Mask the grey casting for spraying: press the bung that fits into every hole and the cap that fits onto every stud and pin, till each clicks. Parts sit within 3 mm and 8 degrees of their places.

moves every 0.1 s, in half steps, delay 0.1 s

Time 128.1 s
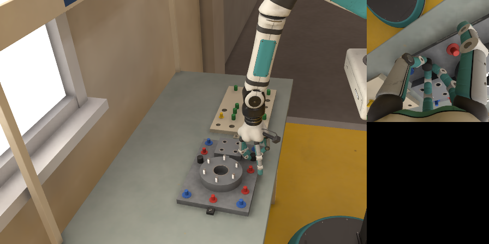C534 R548726519501600500402501519016t500482647i589471645m509512646r491512646l411471645e576566519

R502498501m500501500r499500500
R503496502m500501500r499501500
R503486502t500500499m500501499
R502474505m500501499r500501499
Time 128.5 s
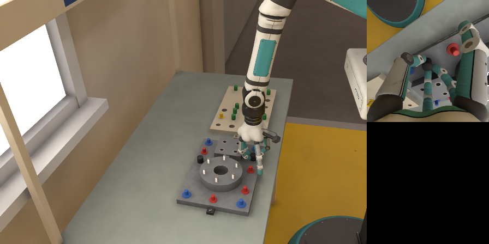C534 R548725519501600500402501519020t500480647i591471644m510514647r490514646l411471645e577565519

R497464517t500496499i501499499m503504499r497504499l498499499
R491460536500498500500t500493499i511496494m505507500r495507500l488496494
R483466564t500495500i515495491r495506501l487496492
R474474587500498500500l485495490
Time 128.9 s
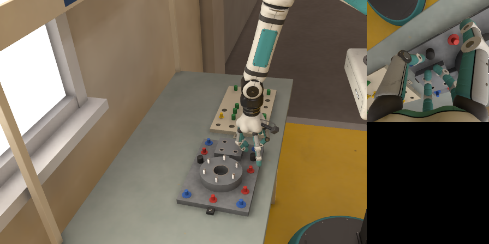C534 R546718527501600500402501518032t500474646i599468639m514519646r486519646l402468641e581560524

R473484597i511497492l488496491
R472492599i508497493r499501501l490497493
R473498597502498501500i507498495l493498494
R473498597
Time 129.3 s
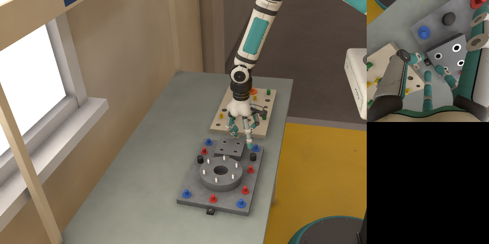C534 R539716548501600499401501517035t500474647i610464631m515520646r485521647l389464631e582561537

R472498599502498501500l498499498
R472498599
R472498599500498500500
R473500597
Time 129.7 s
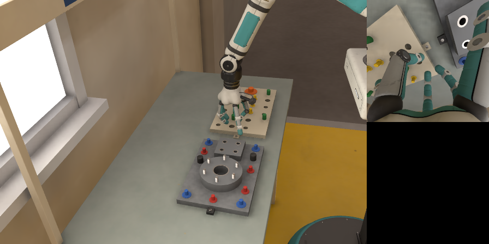C534 R533716570501600499401501515036t500474647i612464629m515521646r484521647l387463629e582567548

R474504591502498501500
R475506585
R482508570502498501500
R486510554
